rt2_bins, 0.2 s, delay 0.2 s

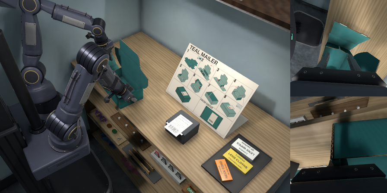R 459 -107 27, 55 0 -83, 1 100 0, 9. L 429 119 146, 8 0 -100, 95 31 8, 59. Base. Camera -43 -975 1043, 39 59 -71, 83 -56 -1

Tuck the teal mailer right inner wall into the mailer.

0 128 127 128 128 128 128 237 128 127 128 128 128 128 119 130 92 133
